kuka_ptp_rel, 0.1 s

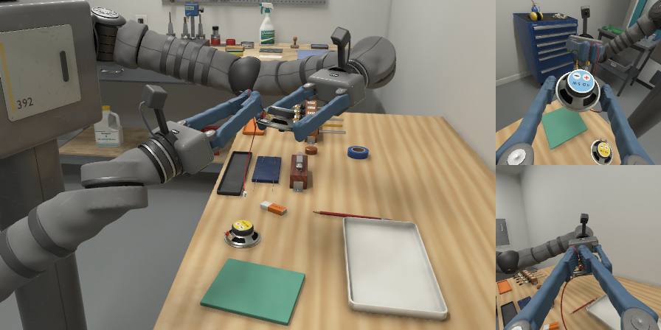R joints 29 25 -27 113 -84 33 -64, 557 6 323, 38 88 30, 91 -41 6, 1. L joints 71 23 -47 56 -92 120 -118, 592 54 280, -38 -88 -30, -91 41 -5, 75. Camera 863 -628 516, -40 83 -39, 90 44 1

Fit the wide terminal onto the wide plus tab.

R: PTP_REL {A1 -0.02, A2 -0.06, A3 -0.06, A4 -0.03, A5 -0.02, A6 -0.04, A7 -0.05}
R: GRIP(0.2)
L: GRIP(65.6)
